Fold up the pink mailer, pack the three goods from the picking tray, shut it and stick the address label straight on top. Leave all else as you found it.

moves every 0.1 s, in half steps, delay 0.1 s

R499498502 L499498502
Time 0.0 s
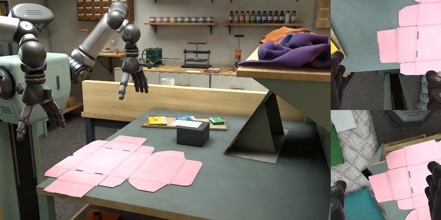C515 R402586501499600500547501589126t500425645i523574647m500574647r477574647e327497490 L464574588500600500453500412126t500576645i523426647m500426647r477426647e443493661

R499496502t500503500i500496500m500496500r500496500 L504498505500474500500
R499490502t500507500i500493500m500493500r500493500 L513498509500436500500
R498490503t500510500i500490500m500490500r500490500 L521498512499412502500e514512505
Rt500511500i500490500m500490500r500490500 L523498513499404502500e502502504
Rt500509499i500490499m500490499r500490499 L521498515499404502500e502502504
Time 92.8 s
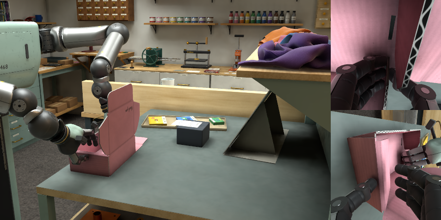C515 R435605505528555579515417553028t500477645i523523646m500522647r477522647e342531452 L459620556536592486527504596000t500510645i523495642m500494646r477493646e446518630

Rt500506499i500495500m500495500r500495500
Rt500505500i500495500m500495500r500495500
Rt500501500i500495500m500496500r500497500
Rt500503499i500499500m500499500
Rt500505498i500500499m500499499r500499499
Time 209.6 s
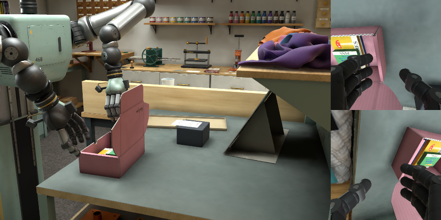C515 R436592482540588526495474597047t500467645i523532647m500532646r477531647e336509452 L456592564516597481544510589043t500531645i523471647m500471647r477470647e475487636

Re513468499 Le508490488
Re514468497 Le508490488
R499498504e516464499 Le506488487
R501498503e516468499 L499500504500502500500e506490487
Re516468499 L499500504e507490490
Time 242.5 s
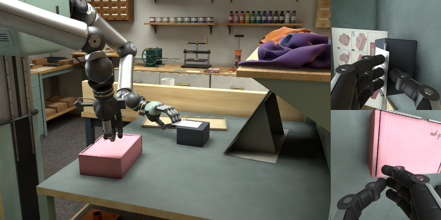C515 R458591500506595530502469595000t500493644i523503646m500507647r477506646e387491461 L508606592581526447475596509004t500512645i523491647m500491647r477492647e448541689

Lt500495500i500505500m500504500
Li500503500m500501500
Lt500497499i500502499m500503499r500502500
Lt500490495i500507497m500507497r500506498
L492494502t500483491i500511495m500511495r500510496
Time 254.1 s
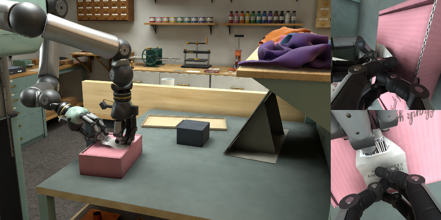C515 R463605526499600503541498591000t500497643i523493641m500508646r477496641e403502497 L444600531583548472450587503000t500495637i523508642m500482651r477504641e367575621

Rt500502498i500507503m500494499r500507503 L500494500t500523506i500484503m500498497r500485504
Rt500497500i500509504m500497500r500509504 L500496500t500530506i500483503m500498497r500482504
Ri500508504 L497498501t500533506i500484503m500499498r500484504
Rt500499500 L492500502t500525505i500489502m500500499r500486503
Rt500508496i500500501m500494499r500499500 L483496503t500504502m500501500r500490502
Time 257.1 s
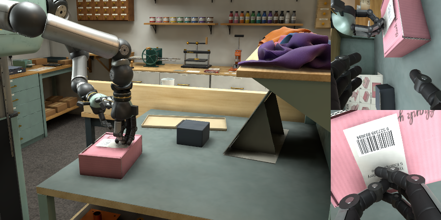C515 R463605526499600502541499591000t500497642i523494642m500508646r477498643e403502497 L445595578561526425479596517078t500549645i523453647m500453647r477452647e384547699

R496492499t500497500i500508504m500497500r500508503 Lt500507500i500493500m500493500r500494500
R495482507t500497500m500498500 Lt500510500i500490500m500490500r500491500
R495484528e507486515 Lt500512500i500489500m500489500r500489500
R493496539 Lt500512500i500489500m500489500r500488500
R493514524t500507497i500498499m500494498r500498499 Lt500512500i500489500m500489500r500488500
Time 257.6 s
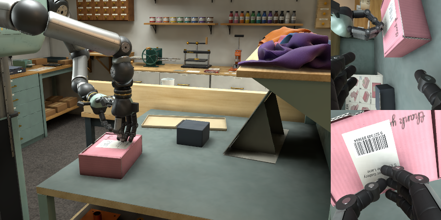C515 R463603531499600502541499591000t500493643i523502646m500508647r477505645e404500499 L445595578561526425479596517103t500561645i523440647m500440647r477440647e384546700

R495524507t500515493i500493497m500490496r500493498 Lt500513500i500490500m500490500r500489500
R498516496t500518489i500491495m500488494r500491496 Lt500512499i500493500m500492500r500492500
R497504493t500511494i500496498m500492497r500496498 Li500493499m500493499r500494499
R498490496t500503498i500503501m500496499r500503501 Li500495500
R488478499t500495502i500508504m500498501r500508504 Li500497500
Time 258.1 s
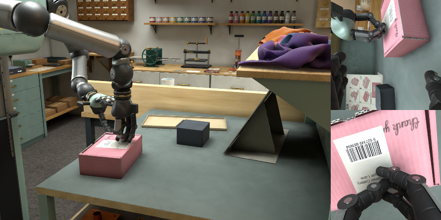C515 R462604531499600502541499591000t500497641i523496643m500509647r477499643e404501499 L445595578561526425479596517126t500575645i523427646m500427647r477427647e384547699

R462474506m500498500r500507503 Lm500499500r500499500
R439482511
R432500511t500501499i500501500m500497499r500501500
R443516509t500510495i500495498m500493497r500495498
R469526506t500517490i500491496m500488495r500491496
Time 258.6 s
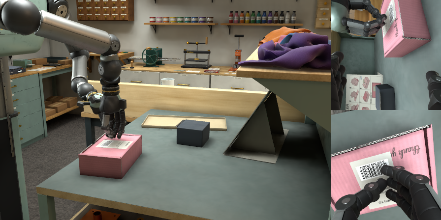C515 R449603534499600502541498591000t500494642i523501645m500508647r477505645e399501489 L445595578561526425479596517126t500576644i523426647m500426646r477426647e384547699

R492526502i500491496m500488494
R499516502t500508496i500498499m500492497r500498499
R498502499t500500499i500504502m500496499r500504502
R498488499t500494503i500508504m500500501r500508504
R495480487t500494502i500507503r500507503
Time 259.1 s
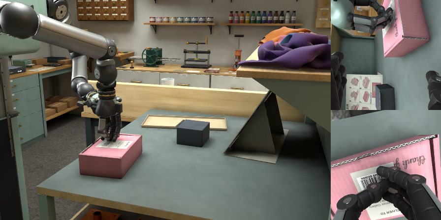C515 R448605534499600502541499591000t500496641i523498644m500509648r477502644e399502489 L445595578561526425479596517126t500576644i523426647m500426646r477426647e384547699

R488484453
R483498437t500503498i500499499m500495498r500499499e478488458
R488516458t500513493i500493497m500490496r500493497
R496522488t500519489i500490495m500488494r500490495
R497516501t500512494i500495498m500491496r500494498
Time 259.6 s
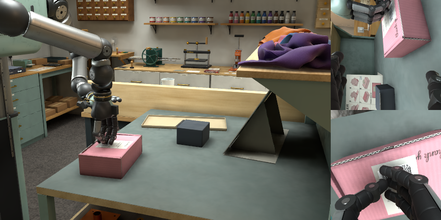C515 R446605525499600503541498591000t500497640i523496643m500507647r477500643e396501483 L445595577561526425479596517126t500576644i523426647m500426646r477426647e384547700

R500502500t500504498i500501500m500495498r500501500
R499488502t500496501i500507503m500498500r500507503
R508476498t500494503i500508504m500500501r500508504
R533472491t500494502
R552482487i500503501m500499500r500503501
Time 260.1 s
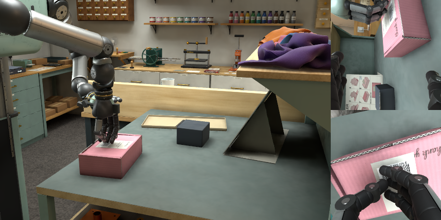C515 R450602524499600502541499591000t500493641i523501646m500509648r477505646e397499484 L445595578561526425479596517126t500576644i523426647m500426646r477426647e384547700

R561498489t500505498i500498499m500495498r500498499
R551514489t500514493i500493496m500490495r500493496
R526526494t500519490i500490495m500487494r500490495
R505526496t500490504i500504502m500500501r500501502
R497514498t500491504
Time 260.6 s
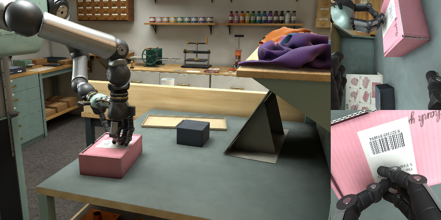C515 R461605522498600502541499591000t500497640i523495643m500508647r477498643e401501493 L445595578561526425479596517126t500576644i523426647m500426646r477426647e384547700

R496500495t500486504i500516504m500508501r500513504
R495478494t500488502i500515502m500513501r500511501
R489454480503498499500t500488501i500515500m500516500r500516500
R472442449507494497500t500488501i500513500m500512500r500515500e464458429
R452446421511490495500t500489501i500512500m500510500r500514501e441462402
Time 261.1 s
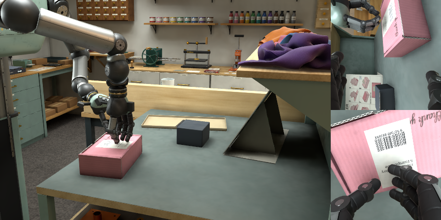C515 R458597517499600504539496592024t500479644i523516646m500521647r477517646e397496484 L446595578561526425479596517126t500576644i523426647m500426646r477426647e384547699

R444450408515486493500t500489500i500512500m500509499r500512500e429466395
R446452405516486494500t500489500i500512500m500509499r500511500
R448452406516486494500t500488500i500512500m500510500r500511500
R448452406513486495500t500488500i500512500m500511500r500512500
R448452406513486495500t500488500i500512500m500511500r500512500
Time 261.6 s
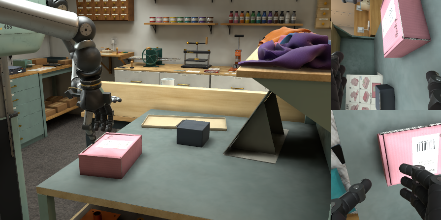C515 R444584492504598518527482595053t500464645i523533647m500535647r477534647e375488459 L445595577561527425479596517126t500576644i523426647m500426646r477426647e384546699

R456458423512488496500t500488500i500513500m500512500r500512500
R473478457t500488500i500513500m500511500r500512500
R491494489503498499500t500488500i500512500m500512500r500512500
Rt500487500i500512500m500511499r500512500
Rt500487501i500512500m500512500r500512500
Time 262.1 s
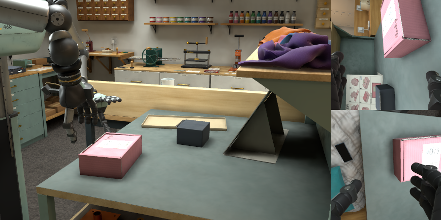C515 R438579482505597524521475595087t500448645i523552647m500552647r477551647e365486453 L445595577561527425479596517126t500576644i523426647m500426646r477426647e384546699

Rt500486500i500512500m500512500r500512500
R497498501t500487500i500512500m500512500r500512500
Rt500489500i500511500m500511500r500511500 L493498500
Rt500489500m500511500r500511500
Rt500494501i500507500 L497498501
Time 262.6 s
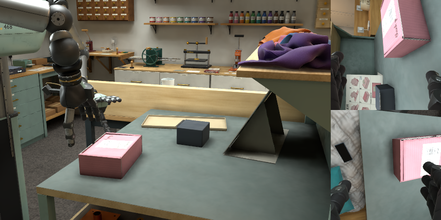C515 R439579482505597524521476595123t500430645i523569647m500570647r477570647e365486453 L445595577561527425479596517126t500576644i523426647m500426646r477426647e384546699

Rt500496500m500504500r500504500
Rt500497500
Rt500498499
L497498501
hold
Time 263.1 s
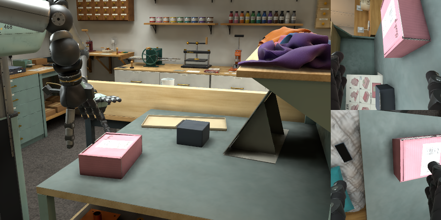C515 R439579482505597524521476595126t500425645i523574647m500574647r477574647e365486453 L445595577561526425479596517126t500576644i523426647m500426646r477426647e384546699

hold
hold
hold
hold
hold
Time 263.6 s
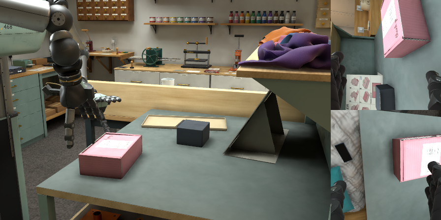C515 R439579482505597524521476595126t500425645i523574647m500574647r477574647e365486453 L445595577561527425479596517126t500576644i523426647m500426646r477426647e384546699

done
